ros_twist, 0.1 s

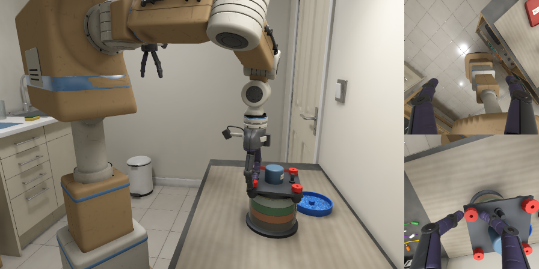R 263 -487 170, 0 0 -100, 93 38 0, 30, tips 0 -23 146, 0 23 147. L 327 117 444, 0 0 -100, 0 -100 0, 126, tips 0 75 146, 0 -74 147. Base. Camera -256 -869 467, 64 72 -25, 75 -67 -2

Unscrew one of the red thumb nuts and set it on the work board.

right_twist: {linear: {x: 0.003, y: 0.008, z: 0.000}, angular: {x: 0.00, y: 0.01, z: -1.86}}
right_gripper: {position: 0.023}
right_thumb: {thumb_x: 0.000, thumb_y: 0.061, thumb_z: 0.000}
right_index: {index_x: 0.000, index_y: -0.051, index_z: 0.000}
left_twist: {linear: {x: 0.000, y: 0.000, z: 0.000}, angular: {x: 0.00, y: 0.00, z: 0.00}}
left_gripper: {position: 0.126}
left_thumb: {thumb_x: 0.000, thumb_y: 0.000, thumb_z: 0.000}
left_index: {index_x: 0.000, index_y: 0.000, index_z: 0.000}
cmd_vel: {linear: {x: 0.000, y: 0.000}, angular: {z: 0.00}}
